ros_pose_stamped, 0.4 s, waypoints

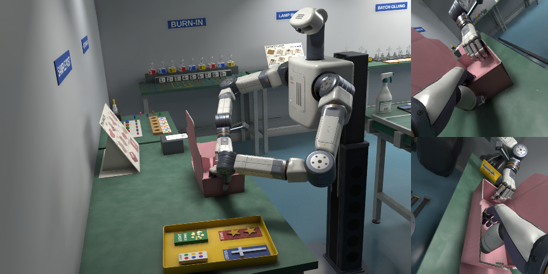R 431 -53 837, 2 9 -100, 24 97 9, 52, tips 14 12 125, 21 79 125, 4 79 125, -13 80 122, -28 82 109. L 496 126 836, 0 -25 -97, 0 97 -25, 6, tips 14 -35 124, 21 -57 125, 4 -57 124, -13 -58 122, -28 -60 109. Base. Camera 815 1592 1544, -16 -94 -31, -98 19 -7
right_pose: {position: {x: 0.4314, y: -0.0529, z: 0.8372}, orientation: {x: 0.121, y: 0.992, z: 0.044, w: 0.006}}
right_gripper: {position: 0.0517}
right_thumb: {thumb_x: 0.0144, thumb_y: 0.0124, thumb_z: 0.1249}
right_index: {index_x: 0.0211, index_y: 0.0788, index_z: 0.1254}
right_middle: {middle_x: 0.0044, middle_y: 0.0794, middle_z: 0.1252}
right_ring: {ring_x: -0.0126, ring_y: 0.0796, ring_z: 0.1220}
right_little: {little_x: -0.0278, little_y: 0.0820, little_z: 0.1091}
left_pose: {position: {x: 0.4965, y: 0.1260, z: 0.8364}, orientation: {x: 0.001, y: -0.992, z: 0.124, w: 0.001}}
left_gripper: {position: 0.0065}
left_thumb: {thumb_x: 0.0141, thumb_y: -0.0355, thumb_z: 0.1238}
left_index: {index_x: 0.0206, index_y: -0.0568, index_z: 0.1246}
left_middle: {middle_x: 0.0035, middle_y: -0.0571, middle_z: 0.1245}
left_ring: {ring_x: -0.0129, ring_y: -0.0576, ring_z: 0.1224}
left_little: {little_x: -0.0278, little_y: -0.0599, little_z: 0.1094}
base: {forward: 0.0000, left: 0.0000, turn_left: 0.000}

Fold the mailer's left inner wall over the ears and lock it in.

right_pose: {position: {x: 0.4400, y: -0.0545, z: 0.8787}, orientation: {x: 0.121, y: 0.992, z: 0.045, w: 0.006}}
right_gripper: {position: 0.0518}
right_thumb: {thumb_x: 0.0156, thumb_y: 0.0120, thumb_z: 0.1237}
right_index: {index_x: 0.0211, index_y: 0.0789, index_z: 0.1254}
right_middle: {middle_x: 0.0044, middle_y: 0.0793, middle_z: 0.1253}
right_ring: {ring_x: -0.0127, ring_y: 0.0794, ring_z: 0.1220}
right_little: {little_x: -0.0278, little_y: 0.0819, little_z: 0.1091}
left_pose: {position: {x: 0.4962, y: 0.1256, z: 0.8363}, orientation: {x: 0.001, y: -0.992, z: 0.125, w: 0.001}}
left_gripper: {position: 0.0000}
left_thumb: {thumb_x: 0.0162, thumb_y: -0.0415, thumb_z: 0.1221}
left_index: {index_x: 0.0211, index_y: -0.0540, index_z: 0.1228}
left_middle: {middle_x: 0.0037, middle_y: -0.0548, middle_z: 0.1234}
left_ring: {ring_x: -0.0128, ring_y: -0.0563, ring_z: 0.1222}
left_little: {little_x: -0.0278, little_y: -0.0576, little_z: 0.1085}
base: {forward: 0.0000, left: -0.0006, turn_left: 0.000}
